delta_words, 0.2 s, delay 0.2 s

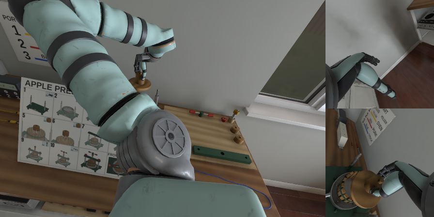R -52 279 561, -3 100 5, -55 -6 84, 33, tips 13 16 104, 18 61 105, 3 61 105. L -351 272 -453, 0 100 0, 100 0 -9, 81, tips 13 10 103, 18 -89 104, 3 -89 105. Base. Head -85 38. Camera 1344, 10 62 78, 99 -17 0

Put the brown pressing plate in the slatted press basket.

R left 27 down 58 away 17 ccw 1 close 15t501518496i499488497m501493498 L right 0 tipaway 0 B500500500 E500500
